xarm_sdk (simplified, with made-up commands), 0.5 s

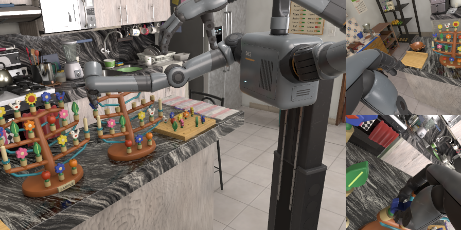R 681 -480 288, -14 -13 -98, 5 -99 12, 4, tips 16 32 123, 25 60 125, 6 45 67, -13 41 59. L 531 278 641, -3 -34 -94, -96 26 -7, 96, tips 17 13 122, 29 -106 123, 6 -107 125, -18 -107 121. Base. Camera 836 969 743, -33 -88 -35, -93 36 -3
right.set_servo_cartesian([681.1, -480.4, 288.5, 172.9, 8.4, 2.0])
right.set_gripper_position(34)
right.move_thumb(16.1, 31.8, 123.2)
right.move_index(24.6, 59.7, 124.9)
right.move_middle(5.6, 44.5, 67.2)
right.move_ring(-13.3, 41.2, 59.4)
left.set_servo_cartesian([531.1, 277.6, 640.7, -175.9, -19.6, -106.3])
left.set_gripper_position(850)
left.move_thumb(16.9, 12.7, 122.0)
left.move_index(29.1, -106.0, 123.5)
left.move_middle(5.6, -106.9, 124.6)
left.move_ring(-18.0, -107.0, 121.0)
base.move(0.0, 0.0, 0.0)

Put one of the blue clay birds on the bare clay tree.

right.set_servo_cartesian([680.5, -479.1, 288.5, 172.9, 8.4, 2.0])
right.set_gripper_position(50)
right.move_thumb(16.1, 30.2, 123.1)
right.move_index(24.7, 61.3, 125.0)
right.move_middle(5.6, 44.6, 67.1)
right.move_ring(-13.2, 41.2, 59.3)
left.set_servo_cartesian([530.9, 277.9, 640.7, -175.9, -19.6, -106.3])
